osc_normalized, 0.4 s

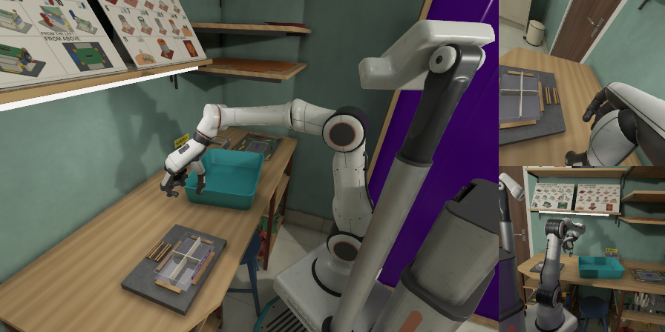R 497 353 143, -3 1 -100, 11 99 1, 40, tips 22 21 175, 23 102 160, 9 62 106, -14 57 94, -30 55 85. Base. Camera -177 585 652, 69 -52 -49, -58 -81 4

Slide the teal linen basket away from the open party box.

[0.598, -0.376, -0.042, -0.093, 0.028, -0.413, 0.65, 0.011, 0.070, -0.102, 0.004, -0.040, 0.005, 0.000, 0.000, 0.000, 0.000, 0.000, 0.000, 0.000, 0.000, 0.000, 0.000, 0.000, 0.000]
